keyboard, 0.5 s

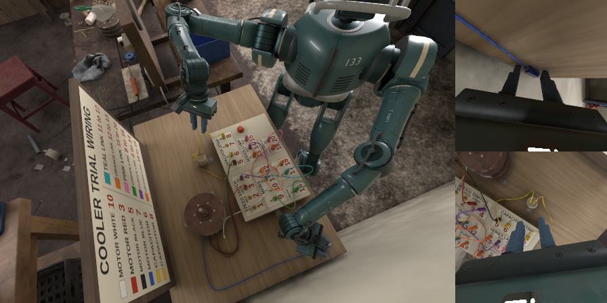R -146 615 370, -14 95 -29, -91 -1 40, 25. L 275 822 -10, 65 71 -28, 40 0 92, 37. Base. Camera 1598, -7 91 41, 100 8 0

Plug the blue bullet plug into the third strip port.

L> d1 f1 x37
